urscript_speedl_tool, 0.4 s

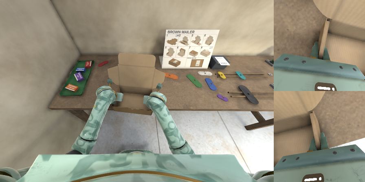R 100 536 309, 7 84 53, 99 1 -13, 10. L -133 543 338, 6 86 50, 99 0 -12, 9. Base. Head 0 54. Camera 568, 0 81 58, 100 0 0

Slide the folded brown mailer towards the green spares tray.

speedl(in_tool([-0.013, 0.002, 0.029, 0.01, 0.00, -0.01]), a=5) # right
rq_move(235) # right
speedl(in_tool([0.000, 0.000, 0.000, 0.00, 0.00, 0.00]), a=5) # left
rq_move(255) # left
set_base([0.000, 0.000, 0.000])
set_head([0.00, 0.00])
